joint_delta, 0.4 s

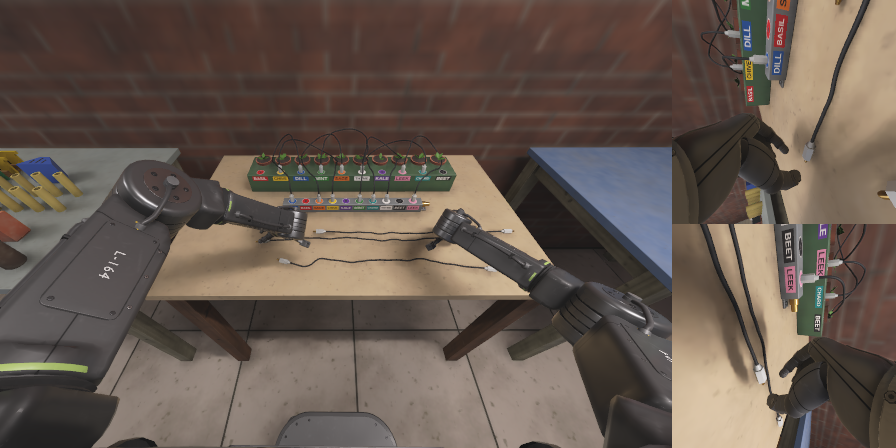R joints 50 43 -66 77 8 -67 29, 628 -386 845, 3 -69 -72, 100 6 -1, 15, tips 13 20 104, 13 59 105, 6 36 63, -8 34 56, -18 33 50. L joints 92 12 -140 74 54 -73 77, 608 235 844, -10 69 -72, -99 -13 1, 15, tips 12 -20 104, 13 -58 105, 6 -37 62, -8 -34 56, -18 -33 50. Torso joints 739. Base. Camera 136 -1 1409, 68 1 -73, 1 -100 0

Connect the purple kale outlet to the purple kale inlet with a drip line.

R503472493449477523505500t500500500i499500499m500500500r500500500l501500499 L468493516454483504479501t500500500i500500500m500500500r500500500l500500500 B500500500
